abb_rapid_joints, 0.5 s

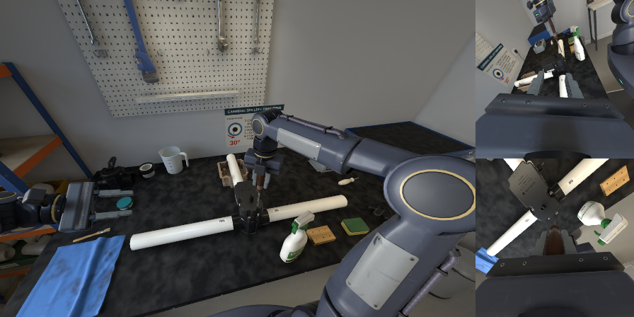R joints -1 14 20 88 -24 86 -123, 434 -187 331, 1 0 -100, -56 -83 -1, 27. L joints 56 10 35 100 46 87 36, 404 210 374, 14 -94 -30, -88 3 -48, 42. Torso joints 576. Base. Camera 57 -19 744, 78 -18 -61, -23 -97 0
T_ROB_R: MoveAbsJ [-0.6,14.5,20.1,87.8,-23.8,85.7,-122.6], vmax, fine, tool0;
T_ROB_R: g_MoveTo 27.4;
T_ROB_L: MoveAbsJ [55.9,9.5,35.2,99.9,46.1,86.7,36.3], vmax, fine, tool0;
T_ROB_L: g_MoveTo 42.2;
Set_torso [576.3];
Set_base [0.0,0.0,0.0];

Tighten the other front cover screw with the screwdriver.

T_ROB_R: MoveAbsJ [4.7,15.2,24.5,90.1,-25.6,83.5,-163.7], vmax, fine, tool0;
T_ROB_R: g_MoveTo 0.0;
